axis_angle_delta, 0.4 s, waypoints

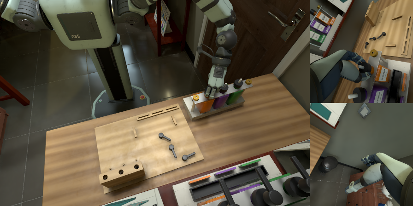R 476 -329 1238, 1 1 -100, 96 -29 0, 81, tips 13 -10 103, 18 89 104, 3 90 105, -11 90 102. L 402 510 949, -1 1 -100, -95 31 1, 28, tips 13 -19 104, 20 -60 105, 5 -60 105, -8 -34 50. Base. Camera 812 277 1536, -54 1 -84, 7 100 -3

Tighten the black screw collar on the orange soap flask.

right position: -0.1 0.1 0.1; rotation: -0.91 -0.42 0.01 0.1
left position: 0.0 0.0 -0.1; rotation: -0.01 0.00 -1.00 50.4; gripper: 1.3; thumb: -0.1 -0.9 -0.2; index: 0.0 0.4 -0.1; middle: 0.0 0.5 -0.1; ring: 0.0 -0.1 -0.2
base: 0.0 0.0 0.0
